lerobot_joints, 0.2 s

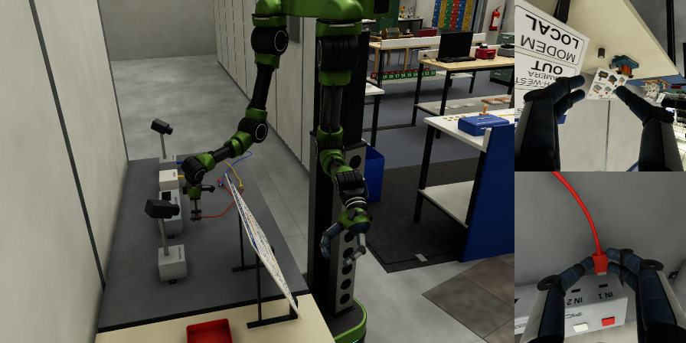R joints -20 14 73 -27 -103 -56, 519 -97 52, 8 13 -99, 25 96 15, 15, tips 0 -16 144, 12 16 146, -12 16 146. L joints 63 -18 119 -7 -37 -106, 348 589 229, 76 31 -57, -37 93 0, 44, tips 0 31 145, 12 -30 146, -12 -30 147. Torso joints 816. Base. Camera 928 1266 899, -41 -81 -42, -88 47 -3
{"right_j1.pos": -20.4, "right_j2.pos": 13.8, "right_j3.pos": 72.8, "right_j4.pos": -27.4, "right_j5.pos": -102.7, "right_j6.pos": -56.1, "right_grip.pos": 12, "right_thumb_x.pos": 0.0, "right_thumb_y.pos": -15.9, "right_thumb_z.pos": 144.2, "right_index_x.pos": 11.5, "right_index_y.pos": 15.9, "right_index_z.pos": 145.6, "right_middle_x.pos": -11.5, "right_middle_y.pos": 16.1, "right_middle_z.pos": 146.1, "left_j1.pos": 62.5, "left_j2.pos": -18.0, "left_j3.pos": 119.0, "left_j4.pos": -7.4, "left_j5.pos": -37.2, "left_j6.pos": -106.0, "left_grip.pos": 35, "left_thumb_x.pos": 0.0, "left_thumb_y.pos": 31.1, "left_thumb_z.pos": 145.5, "left_index_x.pos": 11.5, "left_index_y.pos": -30.3, "left_index_z.pos": 146.2, "left_middle_x.pos": -11.5, "left_middle_y.pos": -29.6, "left_middle_z.pos": 146.6, "t1.pos": 815.9, "forward.pos": 0.0, "left.pos": 0.0, "turn_left.pos": 0.0}

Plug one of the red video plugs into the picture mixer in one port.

{"right_j1.pos": -19.6, "right_j2.pos": 15.0, "right_j3.pos": 70.4, "right_j4.pos": -27.1, "right_j5.pos": -102.2, "right_j6.pos": -55.7, "right_grip.pos": 0, "right_thumb_x.pos": 0.0, "right_thumb_y.pos": 7.9, "right_thumb_z.pos": 132.7, "right_index_x.pos": 11.5, "right_index_y.pos": -6.0, "right_index_z.pos": 135.7, "right_middle_x.pos": -11.5, "right_middle_y.pos": -4.7, "right_middle_z.pos": 136.4, "left_j1.pos": 62.7, "left_j2.pos": -18.1, "left_j3.pos": 119.1, "left_j4.pos": -7.2, "left_j5.pos": -37.2, "left_j6.pos": -106.2, "left_grip.pos": 35, "left_thumb_x.pos": 0.0, "left_thumb_y.pos": 31.1, "left_thumb_z.pos": 145.4, "left_index_x.pos": 11.5, "left_index_y.pos": -30.4, "left_index_z.pos": 146.1, "left_middle_x.pos": -11.5, "left_middle_y.pos": -29.7, "left_middle_z.pos": 146.5, "t1.pos": 815.9, "forward.pos": 0.0, "left.pos": 0.1, "turn_left.pos": 0.0}
